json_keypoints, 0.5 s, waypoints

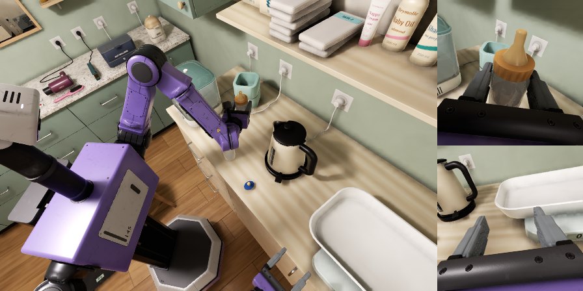R 630 -65 143, 63 75 -18, 76 -64 0, 72. L 431 474 248, 11 98 -18, 99 -11 0, 55. Camera 555 -156 878, -24 54 -81, 97 17 -18
{"right": {"points": [553.4, -155.6, 164.4, 594.2, -35.5, 143.3, 664.9, -95.0, 143.5]}, "left": {"points": [417.4, 356.5, 270.0, 468.3, 469.5, 248.4, 393.4, 478.1, 248.3]}}

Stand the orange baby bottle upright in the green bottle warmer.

{"right": {"points": [553.0, -155.5, 164.8, 593.9, -35.4, 143.7, 664.5, -94.9, 143.9]}, "left": {"points": [405.5, 560.1, 279.6, 448.6, 674.9, 258.3, 383.4, 680.7, 258.5]}}
